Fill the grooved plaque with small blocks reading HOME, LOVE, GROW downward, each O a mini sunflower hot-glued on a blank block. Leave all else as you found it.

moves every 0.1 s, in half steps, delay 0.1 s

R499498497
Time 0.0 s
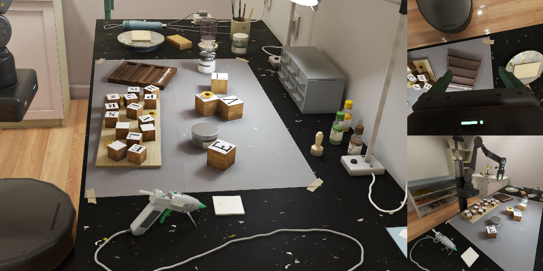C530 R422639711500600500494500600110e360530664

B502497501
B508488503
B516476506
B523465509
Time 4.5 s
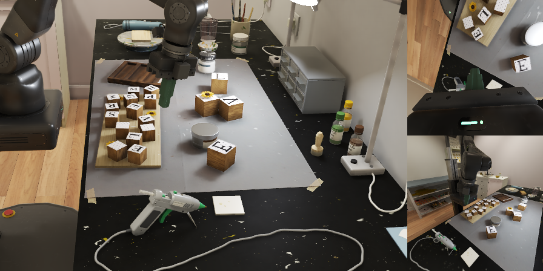C530 R484639523481598493577519561000e425542574

R526500372490524502500
R526504376491524500500
R524516392493520501500
R518532416493516501500
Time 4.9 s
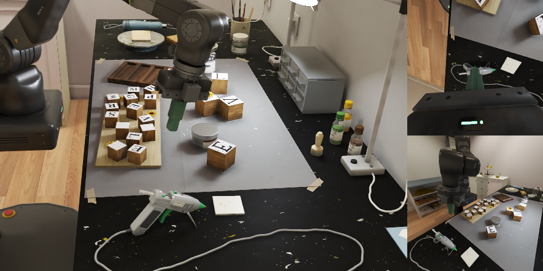C530 R490639495478597492587524544000e436555558

R511546450496510500500
R503552479
R500554496498500499500
R499552502
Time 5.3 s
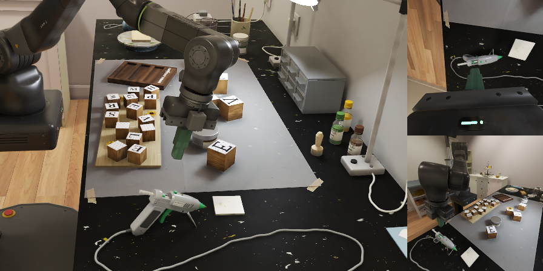C530 R493649482476597492590525536000e442566549

R498538504
R497520503
R497508501
hold
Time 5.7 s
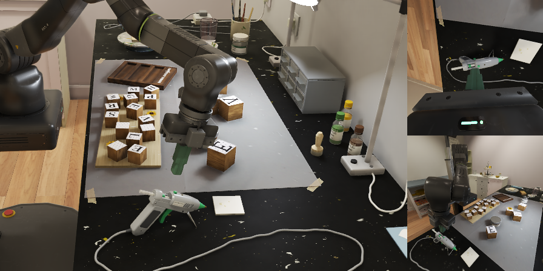C530 R493657482476597491590526536000e444569548

R499498502
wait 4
R497496503
R496496505
hold
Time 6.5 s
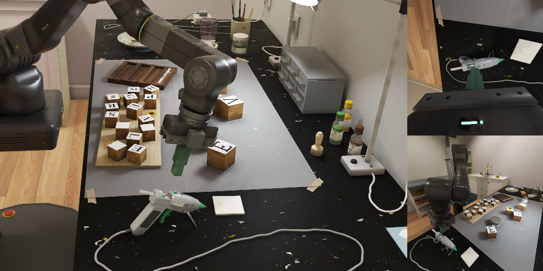C530 R493658483476597491590525536000e444569548

R497498501
hold
R497500501
R498516495500498500500
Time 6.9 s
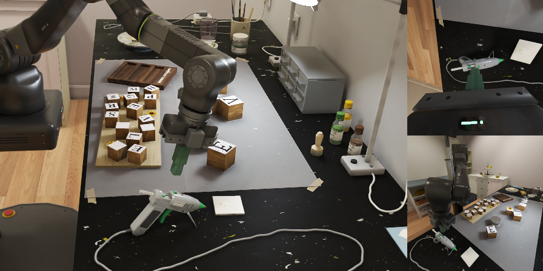C530 R492658483476597491590525536000e444568548

R497534488499496502500
R495540487
R493538495
R496528500
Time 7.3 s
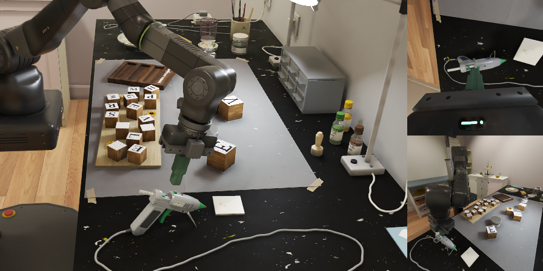C530 R492664480475596490589526537000e446572546

R501516503
R503508503
R504506506
R504506506
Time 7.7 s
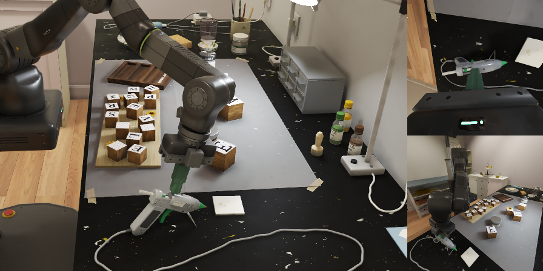C530 R492668480476596490589526537000e447574546

R505504504
R503496503
R502486505
R500466504
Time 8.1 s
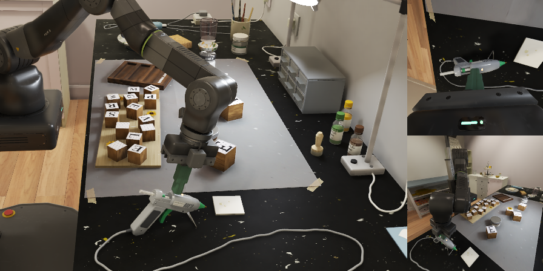C530 R494669481475596490589526537000e447575546

R499452502
R497460501
R497478501
hold
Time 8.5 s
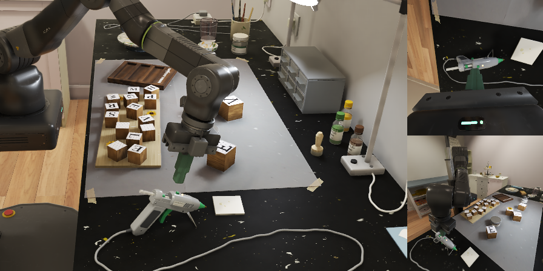C530 R494661481476596490589526537000e446572547

R499496502
hold
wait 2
R496490509
R494484524501504498540
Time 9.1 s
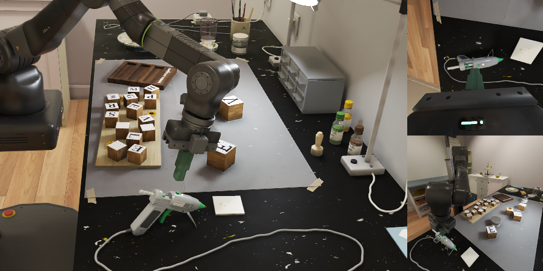C530 R494660481476596490589526537000e446571547

R488486556500510496540
R482494586500516496540
R477496610502520496540
R477498621502524495525
